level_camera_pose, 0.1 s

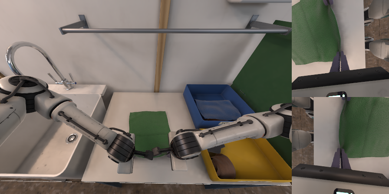R 120 552 143, 1 99 16, 1 -16 99, 5. L -70 553 137, 1 99 17, -2 17 -99, 5. Base. Head 0 45. Camera 1359, 0 71 71, 100 0 0
R530638286501599516501484599005 L483638284501599517498517401005 B500500500 E500500

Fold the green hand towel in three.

R530634287501599515501485599005 L482635285501599515498515401005 E501500
